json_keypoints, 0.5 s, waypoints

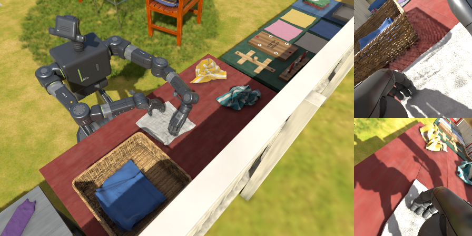R 490 181 807, -1 0 -100, -4 100 0, 52, tips 15 14 124, 21 81 125, 4 82 125, -12 82 122, -28 84 109. L 671 193 807, -1 0 -100, -11 99 0, 52, tips 15 -14 124, 21 -81 125, 4 -82 125, -12 -82 122, -27 -84 109. Base. Camera 1265 -360 1951, -45 42 -79, 67 74 2
{"right": {"points": [490.4, 181.3, 927.2, 491.0, 145.2, 807.3, 488.5, 216.9, 807.1], "thumb": [15.3, 14.5, 124.4], "index": [20.9, 80.8, 125.4], "middle": [4.2, 81.7, 125.2], "ring": [-12.1, 82.2, 121.8], "little": [-27.8, 83.6, 109.1]}, "left": {"points": [671.2, 193.3, 927.1, 666.7, 228.9, 807.1, 674.4, 157.5, 807.1], "thumb": [15.2, -14.3, 124.5], "index": [21.2, -80.8, 125.3], "middle": [4.2, -81.6, 125.1], "ring": [-12.2, -81.8, 121.8], "little": [-27.4, -83.8, 109.3]}, "base": [0.0, 0.0, 0.000]}

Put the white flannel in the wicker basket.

{"right": {"points": [489.9, 181.0, 918.9, 490.6, 143.9, 798.9, 488.0, 217.7, 798.8], "thumb": [15.3, 12.5, 124.4], "index": [21.0, 82.4, 125.3], "middle": [4.2, 81.8, 125.1], "ring": [-12.1, 82.0, 121.8], "little": [-27.8, 83.7, 109.1]}, "left": {"points": [670.7, 193.0, 918.3, 666.3, 229.8, 798.4, 674.2, 156.5, 798.2], "thumb": [15.1, -12.4, 124.5], "index": [21.7, -81.6, 125.3], "middle": [4.1, -81.8, 125.0], "ring": [-12.3, -81.6, 121.7], "little": [-27.5, -84.4, 109.2]}, "base": [-0.3, 0.1, 0.000]}
